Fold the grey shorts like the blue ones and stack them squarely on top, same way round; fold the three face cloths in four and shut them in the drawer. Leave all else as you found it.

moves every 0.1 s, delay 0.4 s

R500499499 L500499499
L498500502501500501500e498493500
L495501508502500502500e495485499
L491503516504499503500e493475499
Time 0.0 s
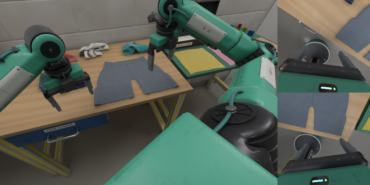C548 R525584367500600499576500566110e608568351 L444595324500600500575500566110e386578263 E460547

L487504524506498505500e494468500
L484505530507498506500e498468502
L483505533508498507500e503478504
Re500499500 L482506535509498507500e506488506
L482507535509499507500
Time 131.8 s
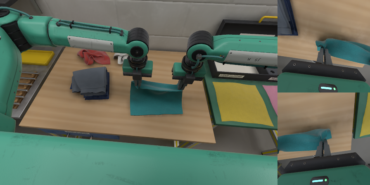C558 R549623334501600500600499493004e635555302 L501623338500600500600500493005e409556334 E505557

R502510525 L501510525
R501509524 L502509524
R501508522 L502509521
R500506517 L501507516
R500504511 L500504511
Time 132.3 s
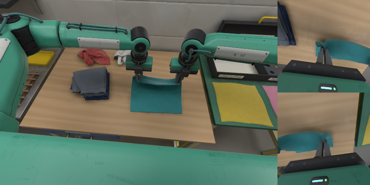C558 R550630348500600499600500493004e631558305 L502630352500600500600500493005e412561335 E505557

R500501505 L500501505
L500499501
hold
hold
hold
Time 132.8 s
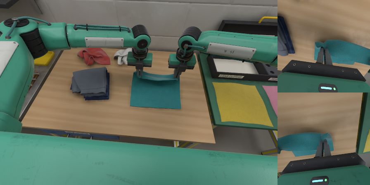C558 R551635358500600499600500493004e627561308 L502634362500600500600500493005e415564335 E505557

R500503500 L500503500
R500508501 L500507500
R500513501 L501512500500500499500e502504500
R499516500 L501514500e503506500
R499515499 L500514499
R499513497501501500500 L499513497
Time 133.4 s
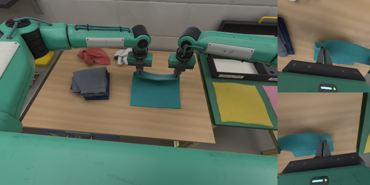C558 R551636359500600500600500493004e627561308 L503635363500600500600500493005e415564336 E505557

R499510490 L499510490500500500500
R499508483 L498508483
R498506479e505501496 L497506479
R497506477 L498506477
R498506478 L498506478
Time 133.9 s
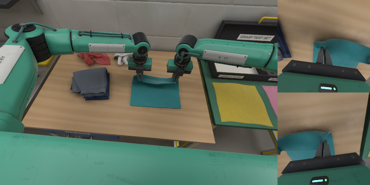C558 R551644358500600500600500492004e626565309 L503643362501600500600499492005e416568335 E505557

R499507480 L497507480
R498508480 L497507480
R498508480 L498508480e498503499
R498507481 L498508481
R498507482 L498508481
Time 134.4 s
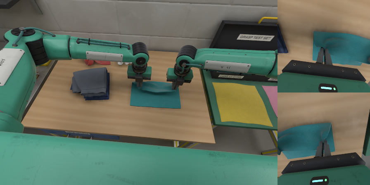C558 R550648348500600501600500492004e629567306 L502647352501600500600499492005e414570335 E505557

R498509482 L498509481
R498510481 L498509482
R498509483 L498509483
R498508485 L499508485
R499507488 L499507488
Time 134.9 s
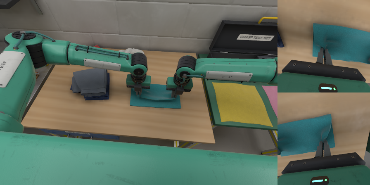C558 R549653338500600500600500492004e631569304 L501652342501600500600499492005e412573334 E505557

R499505491 L499505491
R499502495
L499500498
hold
hold
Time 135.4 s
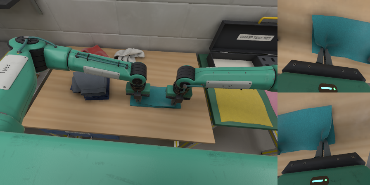C558 R549657331500600500600500492004e632573303 L501656335501600500600499492005e411576333 E505557

hold
hold
R501499500
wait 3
R499501497500500501515 L499501498
R499502496499500501522 L498503497500500500521
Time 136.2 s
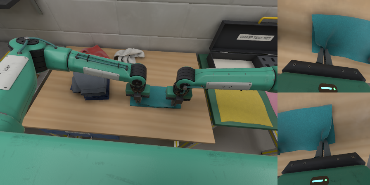C558 R549658330500600500600500492004e632573302 L501657334501600500600499492005e411577333 E505557

R503502497 L494503497
R508501498500499500514 L490501498500500500529
R513501498 L486500500e489497497
R515500497 L484500500e487494497
R517500497 L483500500e486495496
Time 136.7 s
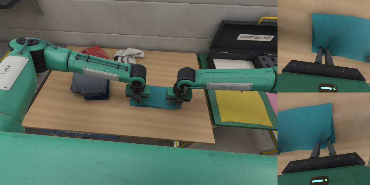C558 R549659330499600499600500492026e632573302 L500658333501600500600499492022e411577333 E505557

R516499497 L483500500e486498495
R514499498 L484499500
R511497499 L487497501
R509492501 L490492503
R507486502e505488497 L493487504
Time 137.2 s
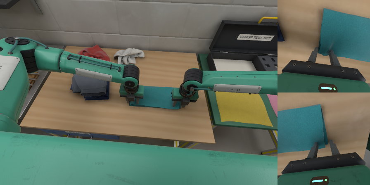C558 R557659329499600500600501493040e637572297 L493658333501600500600499492040e405576331 E505557

R505485504e503489499 L495485504
R502486504 L498486504
R501487505 L500487506
R500487506 L500486507
R500487507 L500487507
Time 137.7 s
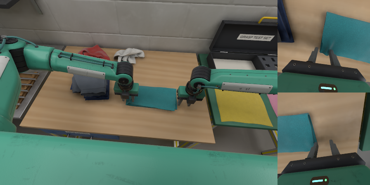C558 R562656329499600500600501493040e642569293 L487655335501600500600499492040e399573329 E505557

R500487508 L501487508
R500487508 L501487509
R500487509 L501487510
R500488509 L501489509
R499490509 L501490508
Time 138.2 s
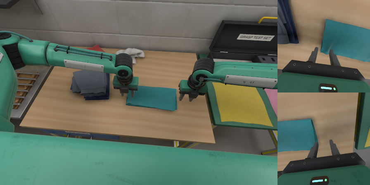C558 R563649333499600500600501493040e642566293 L487648339501600500600499492040e398569329 E505557

R499492507 L501492507
R500494504 L501494505
R500496502 L501496502
hold
hold
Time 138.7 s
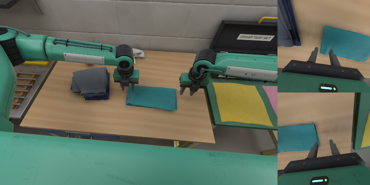C558 R563643338499600499600501493040e641563294 L488642344501600500600499492040e398566329 E505557

hold
R503498496 L500501500
R508496492 L501504499501500501504
R514494487 L503506499
R518492484 L504507498
R522491482 L504509499
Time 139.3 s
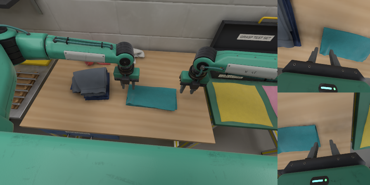C558 R563642339499600499600501493040e641562295 L488641345501600500600499492040e399566330 E505557

R523491480500501499500 L504510499
R523492480 L504510499e506504502
R524493480500500499500 L503510499e506503502
R524493480 L502510499
R524493481 L501510499
